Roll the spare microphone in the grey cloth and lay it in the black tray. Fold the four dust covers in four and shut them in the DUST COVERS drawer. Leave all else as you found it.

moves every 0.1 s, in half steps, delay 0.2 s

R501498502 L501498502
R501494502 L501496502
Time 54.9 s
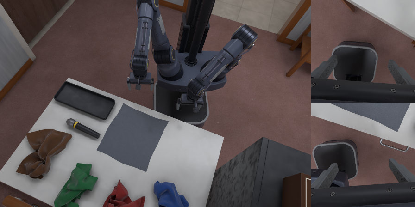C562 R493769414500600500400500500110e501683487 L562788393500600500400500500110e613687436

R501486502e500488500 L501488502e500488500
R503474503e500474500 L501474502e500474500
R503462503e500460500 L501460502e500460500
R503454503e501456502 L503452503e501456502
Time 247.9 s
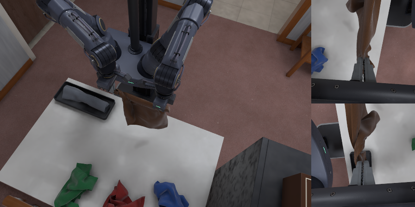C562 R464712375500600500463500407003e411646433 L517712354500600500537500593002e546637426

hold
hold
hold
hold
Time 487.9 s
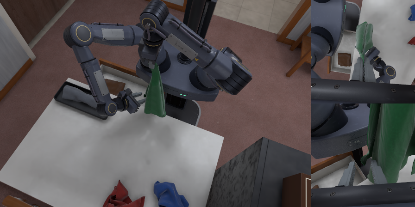C562 R498747388567550555563500423034e435664408 L506672379500600500472500404002e571646351

hold
hold
hold
hold
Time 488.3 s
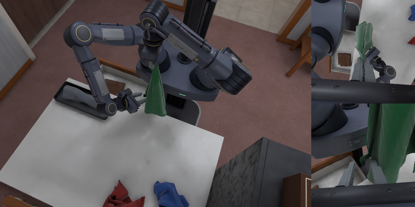C562 R498747388567550555563500423034e435664408 L506672379500600500472500404002e571646351

hold
hold
hold
hold
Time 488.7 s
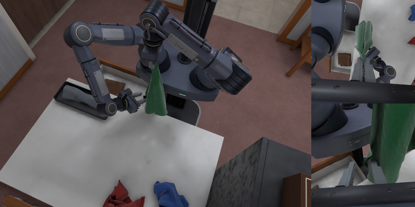C562 R498747388567550555563500423034e435664408 L506672379500600500472500404002e571646351

hold
hold
hold
hold
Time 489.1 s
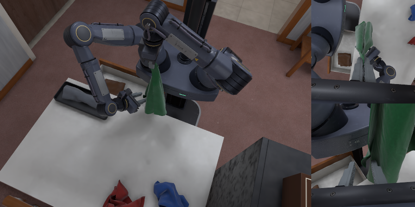C562 R498747388567550555563500423034e435664408 L506672379500600500472500404002e571646351

hold
hold
hold
hold
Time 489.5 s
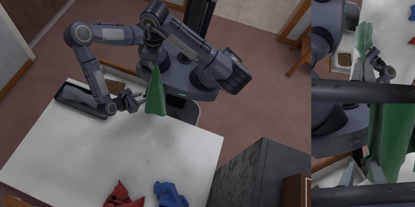C562 R498747388567550555563500423034e435664408 L506672379500600500472500404002e571646351

hold
hold
R506500509
R508500516
R510500520
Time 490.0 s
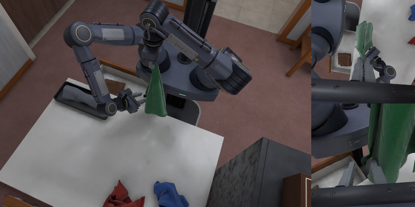C562 R498747388567550555563500423034e435664408 L506672379500600500472500404002e571646351

R511500517
R506500510
R504500505
hold
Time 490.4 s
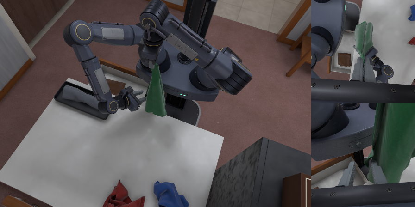C562 R500747392567550555563500423034e435663410 L506672379500600500472500404002e571646351

hold
hold
hold
hold
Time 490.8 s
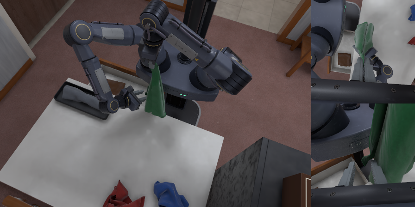C562 R500747392567550555563500423034e435663410 L506672379500600500472500404002e571646351

hold
hold
hold
hold
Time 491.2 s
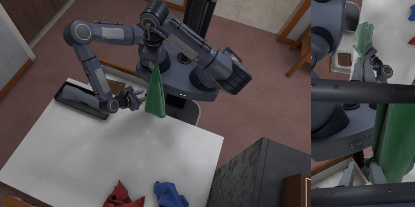C562 R500747392567550555563500423034e435663410 L506672379500600500472500404002e571646351

hold
hold
hold
hold
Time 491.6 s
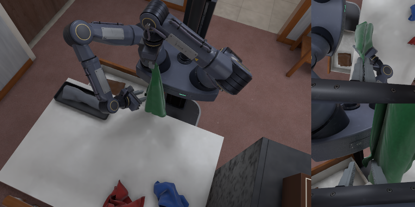C562 R500747392567550555563500423034e435663410 L506672379500600500472500404002e571646351

hold
hold
hold
hold
